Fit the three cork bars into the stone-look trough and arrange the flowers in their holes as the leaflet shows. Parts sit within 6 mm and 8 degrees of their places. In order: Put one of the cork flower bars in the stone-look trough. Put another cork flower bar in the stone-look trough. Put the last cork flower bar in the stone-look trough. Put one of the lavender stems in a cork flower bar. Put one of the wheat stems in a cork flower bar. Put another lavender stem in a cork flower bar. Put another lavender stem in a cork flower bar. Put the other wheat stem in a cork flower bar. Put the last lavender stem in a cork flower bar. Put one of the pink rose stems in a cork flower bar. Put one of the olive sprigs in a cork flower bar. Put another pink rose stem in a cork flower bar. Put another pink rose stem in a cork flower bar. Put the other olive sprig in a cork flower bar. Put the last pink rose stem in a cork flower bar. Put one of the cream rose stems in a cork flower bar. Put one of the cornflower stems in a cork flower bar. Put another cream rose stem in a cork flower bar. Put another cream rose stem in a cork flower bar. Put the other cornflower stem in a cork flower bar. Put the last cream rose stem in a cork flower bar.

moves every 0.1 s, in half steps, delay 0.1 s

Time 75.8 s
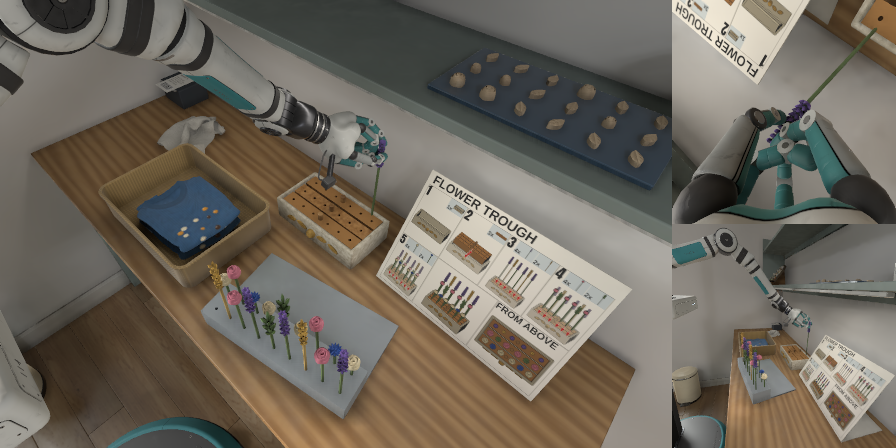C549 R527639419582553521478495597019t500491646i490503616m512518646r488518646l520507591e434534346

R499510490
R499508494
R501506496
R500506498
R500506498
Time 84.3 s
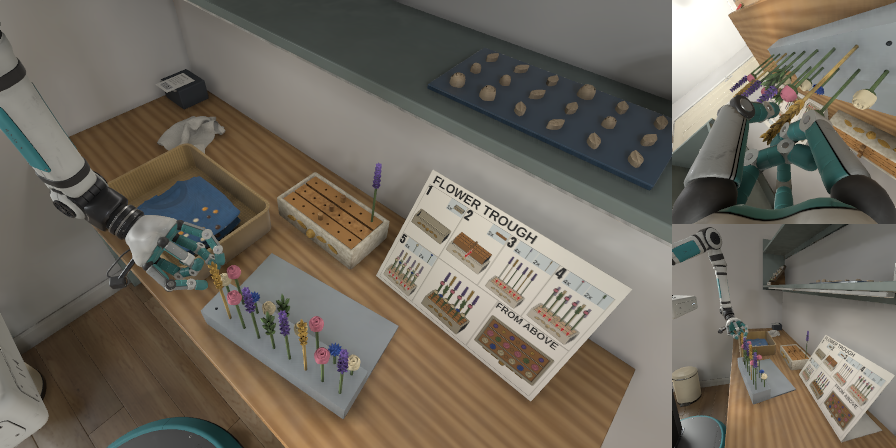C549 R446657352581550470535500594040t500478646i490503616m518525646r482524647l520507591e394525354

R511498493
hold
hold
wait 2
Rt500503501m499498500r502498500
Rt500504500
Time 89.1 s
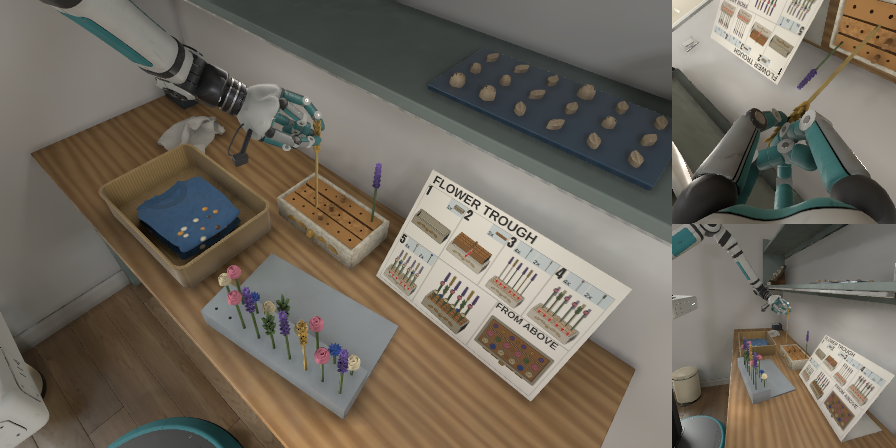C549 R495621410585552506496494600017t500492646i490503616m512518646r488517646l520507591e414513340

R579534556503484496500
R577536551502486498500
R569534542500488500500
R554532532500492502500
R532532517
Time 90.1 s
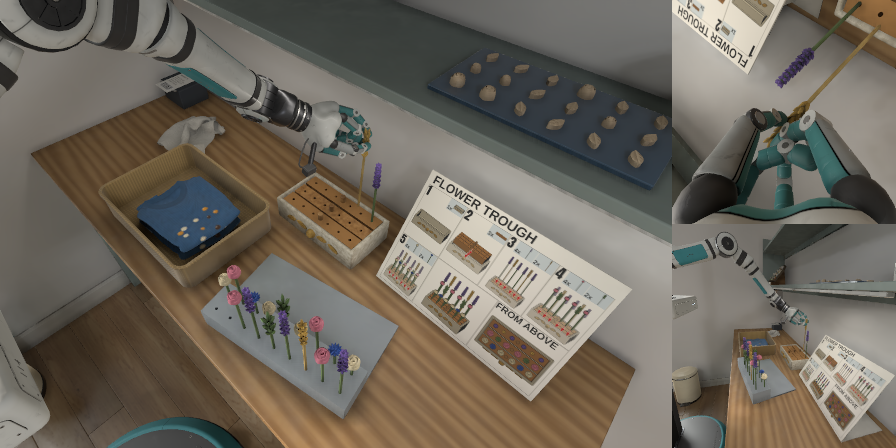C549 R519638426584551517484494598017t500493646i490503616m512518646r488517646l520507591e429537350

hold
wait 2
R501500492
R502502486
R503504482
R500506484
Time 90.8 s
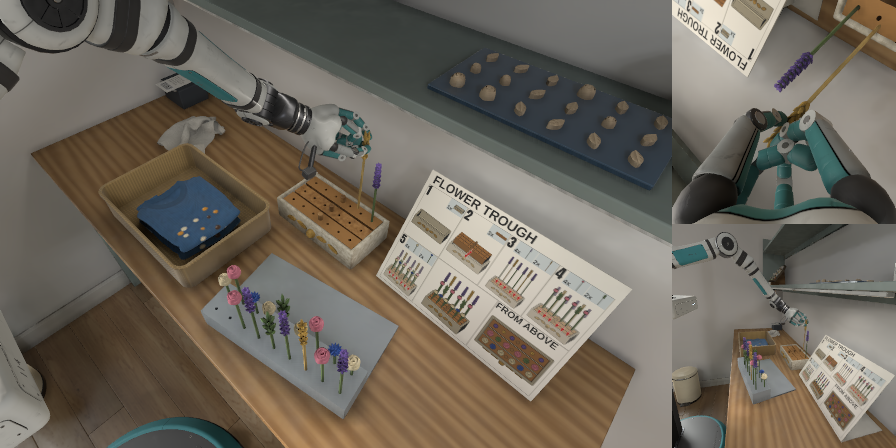C549 R519639425584551517484494598017t500493646i490503616m512518646r488517646l520507591e430536350

R502506488
R501506492
R501506494
R501506496
R500506498
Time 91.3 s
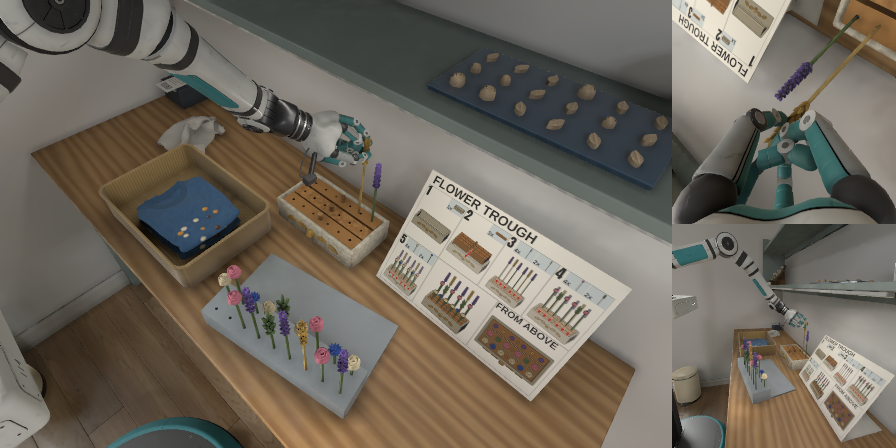C549 R519641423584551517484494598017t500493646i490503616m512518646r488517646l520507591e430537350

R498504498
R499504496
R499506496
R501504496
hold
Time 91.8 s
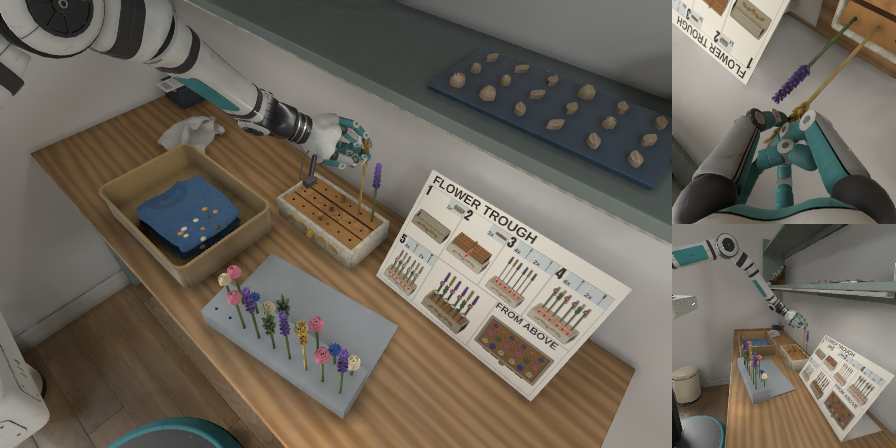C549 R519643423584551517484494598017t500493645i490503616m511518646r488517646l520507591e430538350

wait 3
R501498496
R501494496
R501490496
R499486496
R499486496
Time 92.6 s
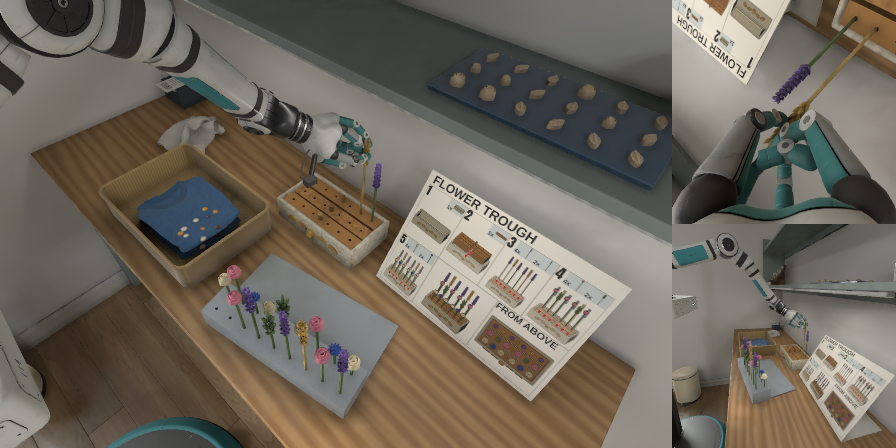C549 R520642423584551517484494598017t500493645i490503616m511518646r488517646l520507591e430537350

R500490498
R500494498
hold
hold
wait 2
R502498498
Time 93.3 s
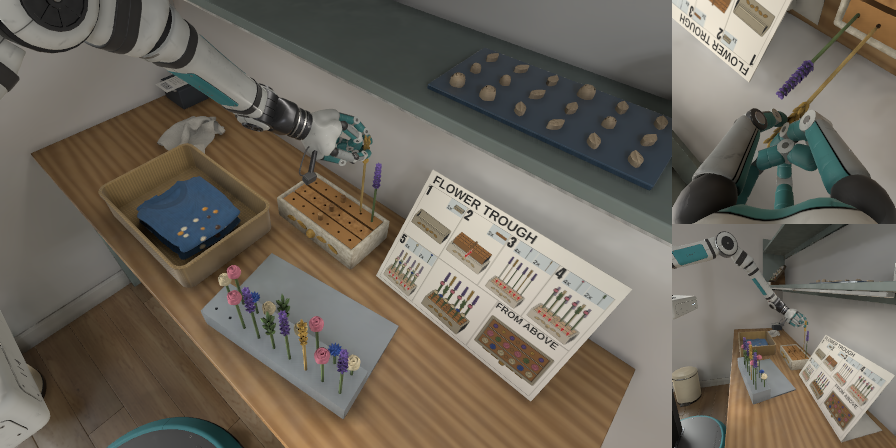C549 R519640423584551517484494598017t500493645i490503616m511518646r488517646l520507591e430536350

R502500500
R502502500
hold
R500502498
R501506496
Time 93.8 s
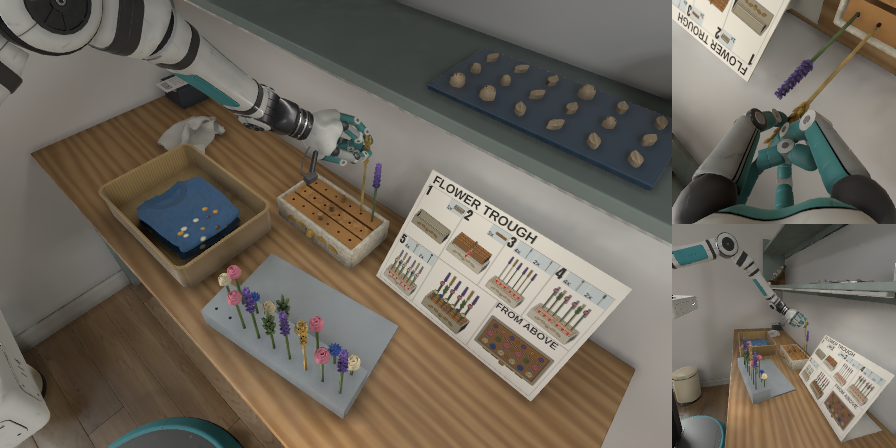C549 R520641424584551517484494598017t500493645i490503616m511518646r488517646l520507591e430537350

R501506496
R501506496
R501504496
R499504496
hold
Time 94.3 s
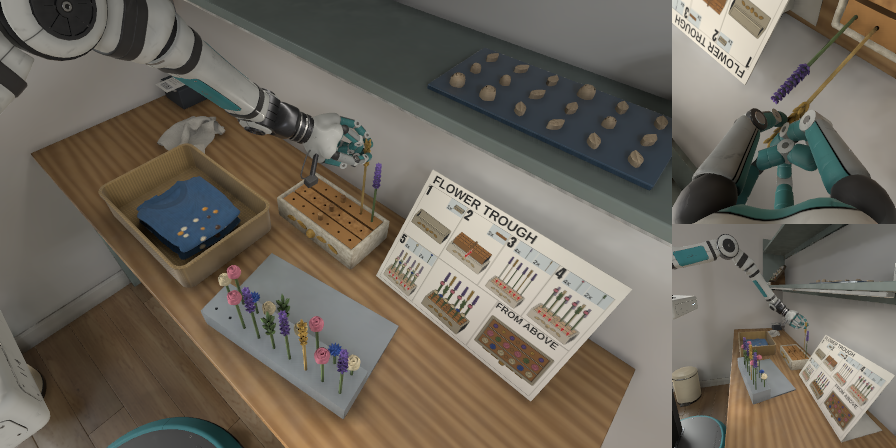C549 R520643424584551517484494598017t500493645i490503616m511518646r488517646l520507591e431539351

hold
hold
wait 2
R502502502
R501506506498500500500
R501510508496500499500
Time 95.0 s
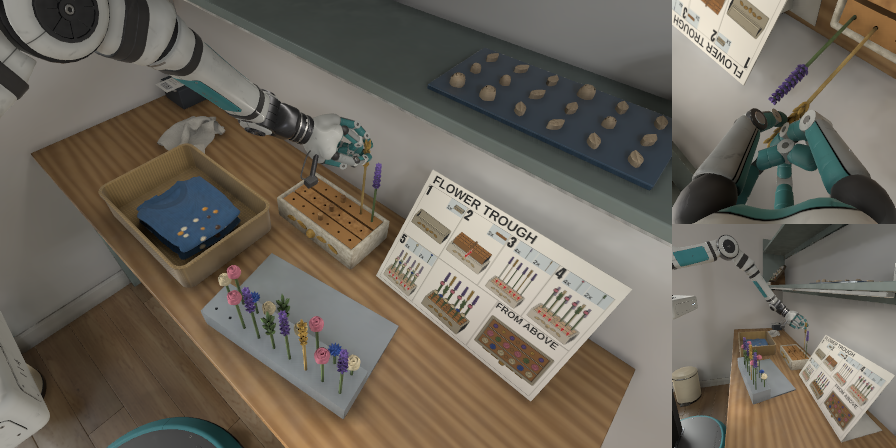C549 R520644425584552517484494599017t500493645i490503616m511518646r488517646l520507591e431540351

R499514506496500499500
R500518502496500501500
R500520502
R500522498
R500518498
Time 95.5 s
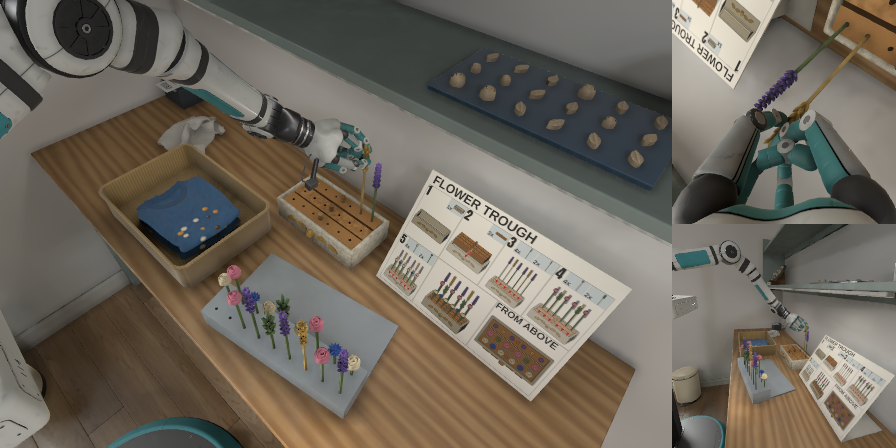C549 R520650426584552515484497599017t500493645i490503616m511518646r488517646l520507591e431545353

R499514496
R498510498
R500506498
R501504496
hold
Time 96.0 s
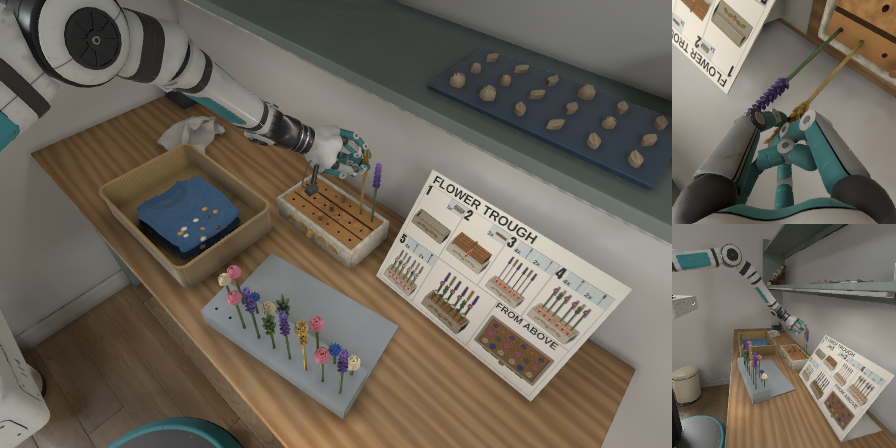C549 R520653426584552515484497599017t500493645i490503616m511518646r488517646l520507591e432548354

hold
hold
Rt500495501m502502500r498502500
hold
Rt500495501m502502500
Rt500495501m502502500r498502500
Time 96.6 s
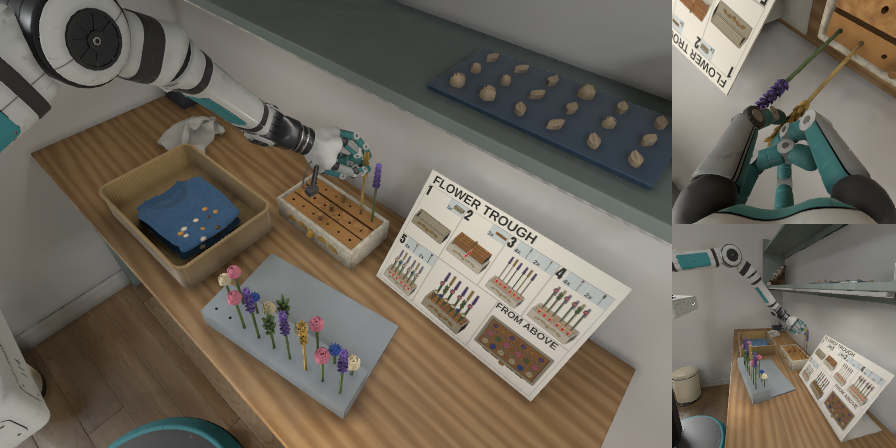C549 R520653426584552515484497599023t500488646i490503616m513520646r487519646l520507591e432548354

Rt500495501m502502500
Rt500495501m503503500r498502500
Rt500495501m503503501r497503501
Rt500495501m503503501r497503501
Rt500495501r497503501
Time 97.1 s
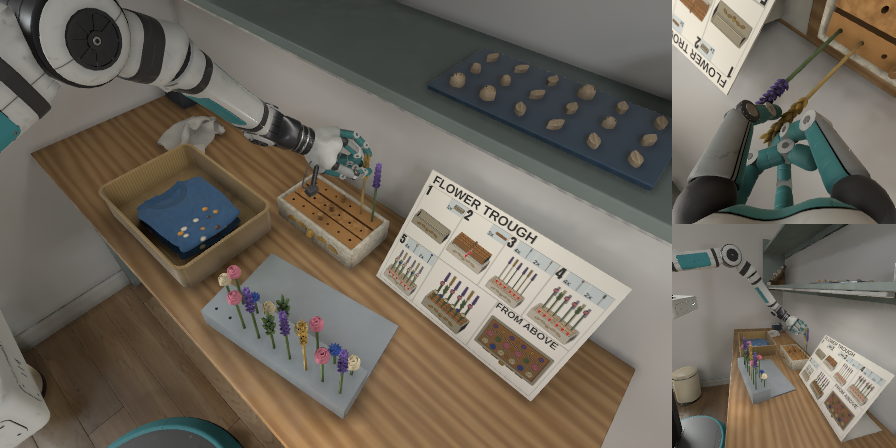C549 R520653426584552515484497599033t500481648i490503616m516523646r484522646l520507591e432548354

Rt500496500
hold
Rt500499499
R496498497t500501499
R483496493
R467496489
R455494488
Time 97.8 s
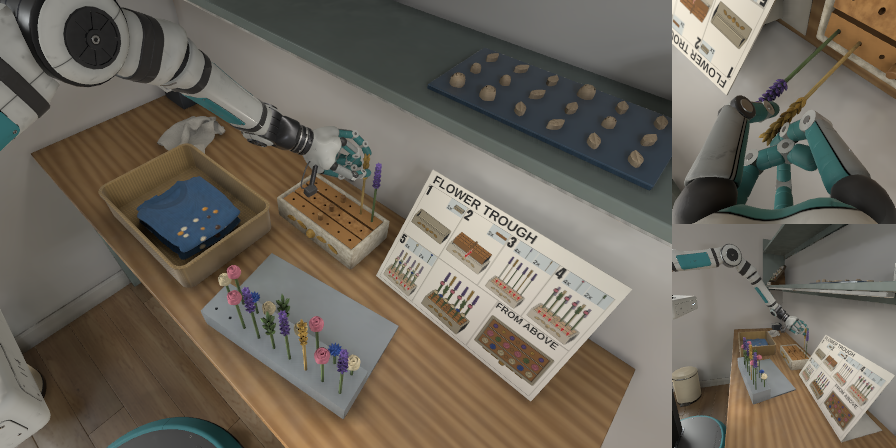C549 R519653426584552515484497599039t500477647i490503616m518524646r482524647l520507591e431547354

R452494485
R443494474500504500500
R433494460498508500500
R423492445498512498500
R421492434498516498500
